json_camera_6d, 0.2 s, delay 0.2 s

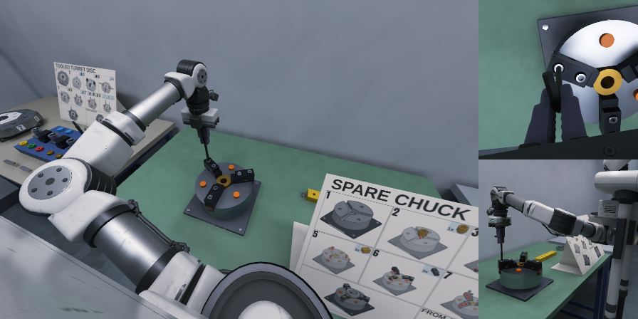R -127 -71 590, 0 72 69, 97 17 -18, 8. Base. Camera 613, 0 -72 -70
{"arm": {"position": [-0.127, -0.071, 0.590], "rotation": [0.253, -0.672, 0.696, 0.967, 0.174, -0.184], "gripper": 0.008}, "base": [0.000, 0.000, 0.000]}

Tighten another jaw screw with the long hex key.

{"arm": {"position": [-0.129, -0.079, 0.584], "rotation": [-0.150, -0.684, 0.714, 0.989, -0.099, 0.113], "gripper": 0.000}, "base": [0.000, 0.000, 0.000]}
